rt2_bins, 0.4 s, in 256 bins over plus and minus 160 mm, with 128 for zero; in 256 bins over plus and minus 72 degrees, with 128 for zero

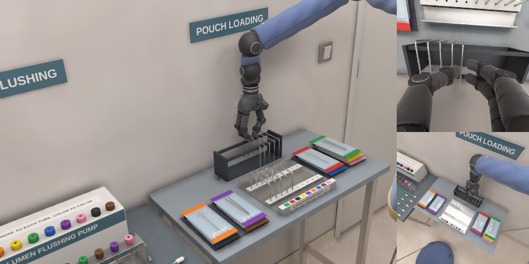R 775 -293 137, 0 0 -100, 30 95 0, 8, tips 0 -16 177, 15 14 178, -15 15 178. Base. Camera 21 936 859, 57 -69 -44, -79 -61 -6

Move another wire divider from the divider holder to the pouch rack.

0 128 127 114 128 128 128 241 128 128 128 128 128 128 128 128 128 128 128 128
